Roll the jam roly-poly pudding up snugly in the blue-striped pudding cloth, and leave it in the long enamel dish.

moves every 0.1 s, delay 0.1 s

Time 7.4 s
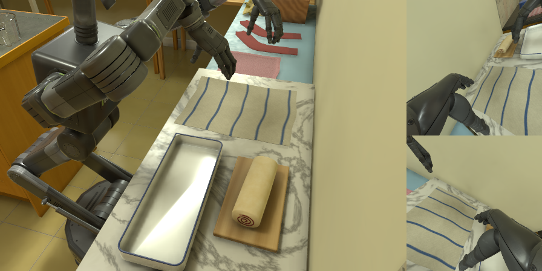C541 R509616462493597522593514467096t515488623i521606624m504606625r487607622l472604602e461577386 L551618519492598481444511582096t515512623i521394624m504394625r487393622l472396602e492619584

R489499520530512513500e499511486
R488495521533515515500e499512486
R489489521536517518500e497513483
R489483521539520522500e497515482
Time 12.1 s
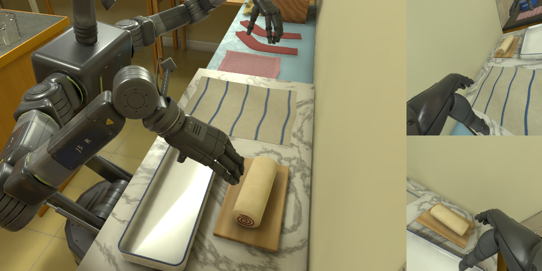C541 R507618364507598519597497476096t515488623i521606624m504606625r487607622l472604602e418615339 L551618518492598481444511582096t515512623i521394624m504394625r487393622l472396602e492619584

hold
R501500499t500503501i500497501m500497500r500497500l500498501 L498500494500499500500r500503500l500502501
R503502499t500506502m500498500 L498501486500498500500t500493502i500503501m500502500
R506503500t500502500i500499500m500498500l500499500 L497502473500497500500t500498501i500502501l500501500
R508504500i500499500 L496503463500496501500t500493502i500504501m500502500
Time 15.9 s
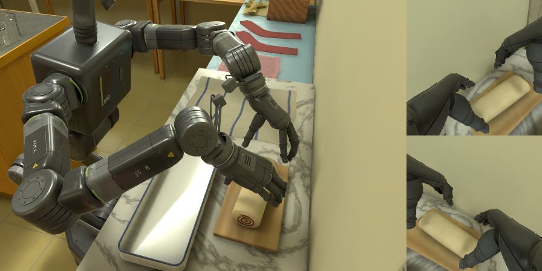C541 R531639368509597522597497476096t515490624i521604625m504604625r488604622l472601604e433622343 L543639397491597477413504549095t515509624i521402626m504396625r487396622l472399604e508610496

R500512501 L500512501e500499501
R501525500 L500526501500499500500e502505500
R501535500501500500500 L501535501e503516501
R501534500 L500534500
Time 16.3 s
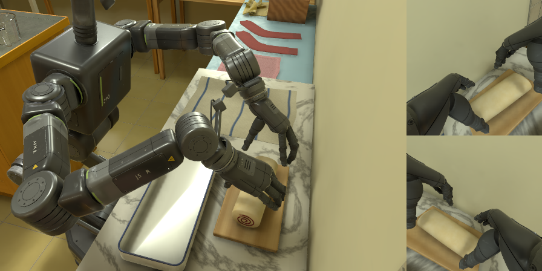C541 R532643368509597522597497476096t515490624i521604625m504604625r488604622l472601604e432624343 L543644397491597477413504549095t515509624i521402626m504396625r487396622l472399604e509610497

R500530501 L500530501
R499525501 L499525502
R498514502 L498515502
R499505501
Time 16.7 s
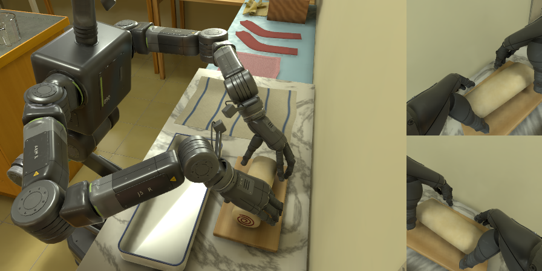C541 R532656368509597523597497476096t515490624i521604625m504604625r488604622l472601604e430629342 L544657396491597477413503548095t515509624i521402626m504396625r487396622l472399604e510617498

hold
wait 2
Rt500508501i500495501m500495500r500495500l500496502 Lt500494500i500499499m500505500r500505500l500504502
Li500499499
Ri500495500m500495500r500495500l500496502 Lt500495500m500505500r500505500l500504502
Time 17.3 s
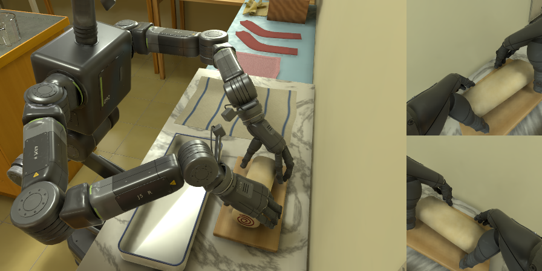C541 R532658368509597523597497476095t515492624i521602625m504603625r488602622l472600605e429630342 L543658397491597477413503548093t515507624i521402627m504398625r488397622l472400605e510618498

Rt500504500i500497500m500495500r500495500l500495502 Lt500495500m500505500r500505500l500505502
Rt500504500i500497500m500495500r500495500 Lt500494500i500496498m500505500r500505500
Rt500504500i500497500m500495500r500495500l500497501 Lt500494500i500495498m500505500r500505500l500503501
Rt500504500i500497500m500495500r500495500l500495501 Lt500494500i500491498m500505500r500505500l500505501
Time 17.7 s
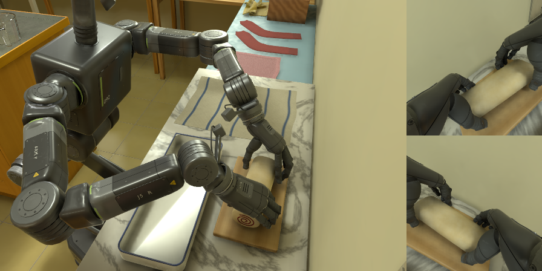C541 R532658368509597523597497476080t515500625i521596626m504595625r488595622l473593608e429630342 L543658397491597477413503548080t515500624i521405627m504405625r488405622l472407608e510618498

Rt500504500i500497500m500495500r500495500l500492501 Lt500494500m500505500r500505500l500508501
Rt500504500i500497500m500495500r500495500l500493501 Lt500499500m500505500r500505500l500507501
Rt500498500i500497500m500495500r500495500l500494500 Lm500505500r500505500l500506500
Ri500497500m500495500r500495500l500495500 Lt500501500m500505500r500505500l500505500
